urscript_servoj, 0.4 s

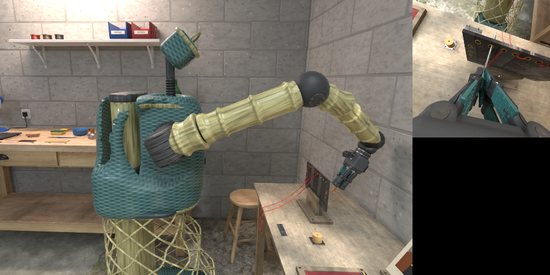R joints 117 6 36 70 -24 -85 31, 794 -17 882, -49 -1 -87, -1 100 0, 3. Torso joints 545. Base. Camera 259 -1119 1326, -5 98 -22, 100 5 0
servoj([2.0353, 0.1033, 0.6369, 1.2199, -0.4196, -1.4862, 0.5375])
rq_move(248)
set_torso([0.545])
set_base([0.000, 0.000, 0.0000])

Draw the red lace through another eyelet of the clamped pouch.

servoj([2.2243, 0.1479, 0.6085, 1.5138, -0.5540, -1.1149, 0.6615])
rq_move(255)
set_base([0.000, 0.000, 0.0003])
